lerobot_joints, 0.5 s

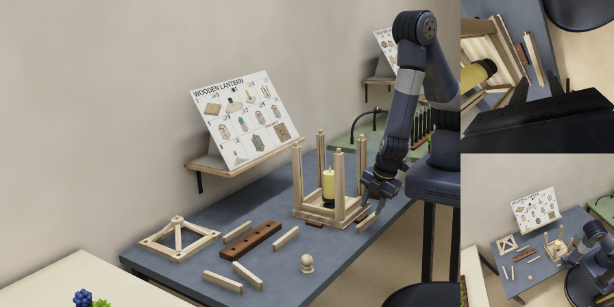R joints -74 42 119 -53 24 37, 214 288 799, 33 -2 -95, -94 4 -33, 40. Torso joints 494. Base. Camera -384 1561 1462, 65 -70 -31, -75 -65 -9
{"j1.pos": -74.4, "j2.pos": 42.2, "j3.pos": 119.0, "j4.pos": -53.0, "j5.pos": 23.5, "j6.pos": 36.6, "grip.pos": 36, "t1.pos": 493.5, "forward.pos": 0.0, "left.pos": 0.0, "turn_left.pos": 0.0}

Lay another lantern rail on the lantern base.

{"j1.pos": -73.5, "j2.pos": 44.8, "j3.pos": 118.5, "j4.pos": -58.0, "j5.pos": 21.9, "j6.pos": 41.5, "grip.pos": 36, "t1.pos": 493.6, "forward.pos": -0.1, "left.pos": 0.0, "turn_left.pos": 0.0}
